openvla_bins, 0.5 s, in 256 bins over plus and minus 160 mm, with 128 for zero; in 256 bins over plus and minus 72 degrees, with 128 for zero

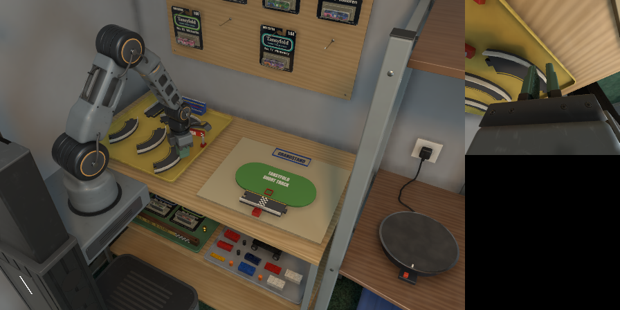R -185 -11 1413, 1 76 65, 48 57 -67, 15. Base. Camera 975, 0 -76 -65

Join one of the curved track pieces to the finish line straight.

55 85 179 128 99 103 41 128 128 128
